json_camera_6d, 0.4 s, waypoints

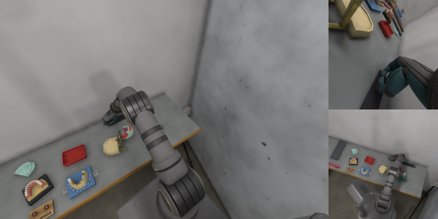R -308 79 855, -12 50 86, -87 37 -34, 0, tips 14 29 90, 16 46 92, 6 36 57. Base. Head -39 48. Camera 688, 0 -67 -74
{"arm": {"position": [-0.308, 0.079, 0.855], "rotation": [0.486, 0.780, -0.393, -0.866, 0.370, -0.338], "gripper": 0.000, "thumb": [0.014, 0.029, 0.090], "index": [0.016, 0.046, 0.092], "middle": [0.006, 0.036, 0.057]}, "base": [0.000, 0.000, 0.000], "head": [-0.682, 0.830]}

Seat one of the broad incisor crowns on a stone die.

{"arm": {"position": [-0.308, 0.079, 0.855], "rotation": [0.487, 0.780, -0.393, -0.866, 0.370, -0.338], "gripper": 0.008, "thumb": [0.014, 0.023, 0.090], "index": [0.015, 0.054, 0.092], "middle": [0.006, 0.036, 0.059]}, "base": [0.000, 0.000, 0.000], "head": [-0.681, 0.830]}
